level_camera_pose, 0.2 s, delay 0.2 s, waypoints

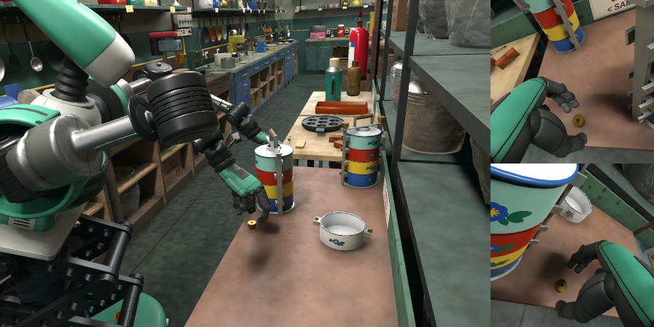R -13 462 780, 0 100 0, 84 0 -54, 53, tips 15 13 124, 24 81 125, 6 81 125, -10 40 66, -22 39 60. L 70 465 1050, 2 98 -21, -99 -1 -13, 41, tips 15 -19 124, 24 -75 126, 6 -74 125, -10 -40 66, -21 -39 60. Base. Camera 507, -2 38 92, 100 6 0
R497615445500600500584500446053t500500500i500500500m500500500r500500500l500500500 L517616512502598479401499487041t500500500i500500500m500500500r500500500l500500500 B500500500

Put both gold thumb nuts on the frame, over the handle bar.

R497618445500600500584500446044t500505500i500495500m500495500 L518619513502598479401499487032t500495500i500506500m500505500r500500499
